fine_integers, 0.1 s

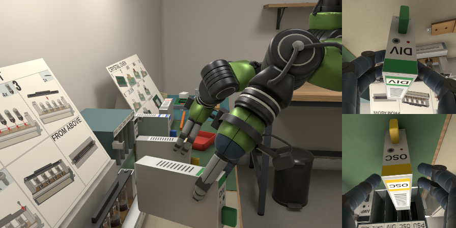R 470 -96 942, 45 0 -89, 0 100 0, 53, tips 0 -36 145, 12 35 146, -12 35 147. L 386 249 1020, 42 -15 -89, 34 94 0, 28, tips 0 23 145, 12 -22 146, -12 -22 146. Base. Camera 366 678 1286, 16 -94 -31, -99 -17 -2
47011,-9629,94158,45,26757,8,5319,0,-3556,14539,1151,3480,14628,-1151,3466,14683,38551,24939,102011,4681,26403,-1112,2813,0,2318,14510,1151,-2198,14595,-1152,-2212,14620,0,0,0

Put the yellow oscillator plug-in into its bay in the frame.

47531,-9670,93103,42,26753,12,4341,0,-3113,14539,1152,3033,14628,-1152,3020,14683,38517,24934,102114,4673,26361,-1125,1310,0,-1046,12963,1151,767,13306,-1152,859,13112,0,-7,-1
